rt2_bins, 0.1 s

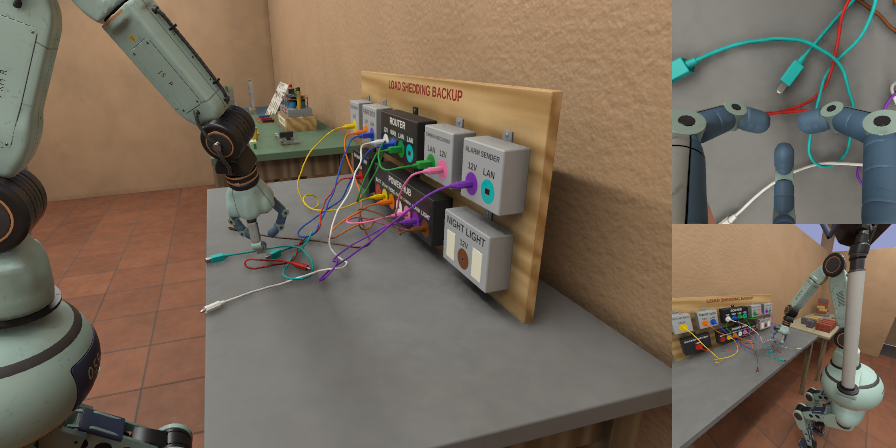R 370 99 62, 17 30 -94, 77 -64 -6, 27, tips 0 -22 133, 18 11 133, -19 11 132. Base. Camera 315 -786 424, 22 91 -35, 97 -25 -4

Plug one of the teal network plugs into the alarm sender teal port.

0 125 134 128 127 139 147 206 128 128 128 128 128 128 128 128 128 128 128 128
